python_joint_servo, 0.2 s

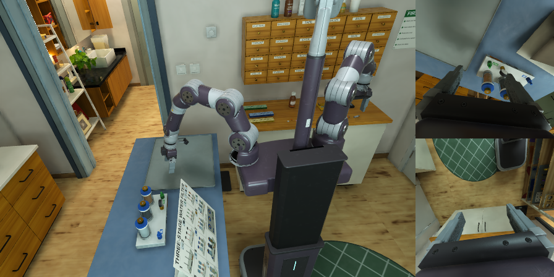R joints 48 -2 37 91 1 54 -49, 296 -420 425, 0 0 -100, 0 100 0, 94. L joints 56 22 47 83 -26 21 71, 259 573 226, -5 19 -98, -97 -24 0, 94. Torso joints 942. Base. Camera -752 416 1111, 81 -5 -59, -11 -99 -6
right.servo_j([0.842, -0.028, 0.653, 1.595, 0.016, 0.937, -0.851])
right.gripper.move(0.094)
left.servo_j([0.984, 0.385, 0.824, 1.448, -0.449, 0.367, 1.238])
left.gripper.move(0.094)
torso.move(0.942)
base.move(0.000, 0.000, 0.000)

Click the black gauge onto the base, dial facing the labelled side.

finish()
